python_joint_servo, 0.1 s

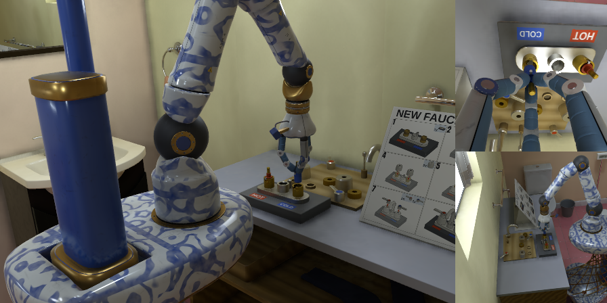R joints 34 16 31 128 -9 38 -59, 407 -21 124, 2 4 -100, 46 88 5, 6, tips 0 -11 145, 9 6 146, -11 6 146. Torso joints 587. Base. Camera -497 -747 539, 64 70 -30, 72 -69 -7
arm.servo_j([0.585, 0.273, 0.546, 2.233, -0.157, 0.665, -1.021])
arm.gripper.move(0.006)
arm.move_thumb(0.000, -0.011, 0.145)
arm.move_index(0.009, 0.006, 0.146)
arm.move_middle(-0.011, 0.006, 0.146)
torso.move(0.587)
base.move(0.000, 0.000, 0.000)

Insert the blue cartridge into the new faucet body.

arm.servo_j([0.604, 0.275, 0.554, 2.246, -0.142, 0.637, -1.052])
arm.gripper.move(0.008)
arm.move_thumb(0.000, 0.007, 0.135)
arm.move_index(-0.014, -0.008, 0.129)
arm.move_middle(0.013, -0.007, 0.129)
